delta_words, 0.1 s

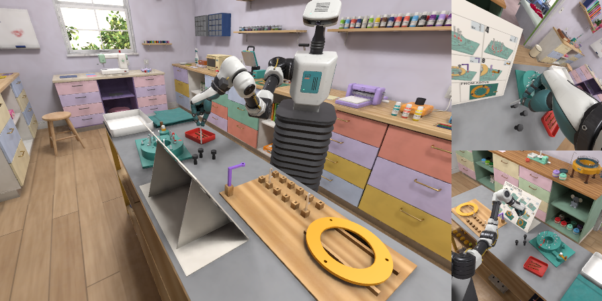R -91 286 778, -7 100 1, -99 -7 12, 0, tips 15 40 125, 16 55 126, 6 44 66, -10 42 59, -22 40 53. Base. Camera 504, 0 46 89, 100 -1 0

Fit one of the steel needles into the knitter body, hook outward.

R left 17 down 2 away 17t501507498i501494498m500500500r500499500l500500500 B500500500
